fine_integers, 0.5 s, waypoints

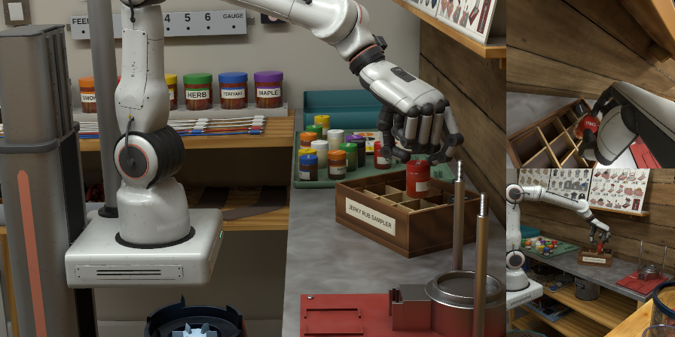R 586 -213 128, 4 0 -100, 83 -55 4, 19, tips 25 39 155, 24 94 157, 9 63 89, -14 60 80, -31 60 72. Base. Camera 410 -1591 509, -8 96 -26, 100 7 -4
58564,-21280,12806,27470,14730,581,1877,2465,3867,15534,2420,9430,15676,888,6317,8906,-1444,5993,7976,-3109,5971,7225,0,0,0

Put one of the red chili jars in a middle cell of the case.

58532,-21247,7441,27349,14654,303,344,2653,6062,14614,2800,7340,14677,887,6268,8967,-1467,5966,7983,-3031,5939,7244,-9,0,3
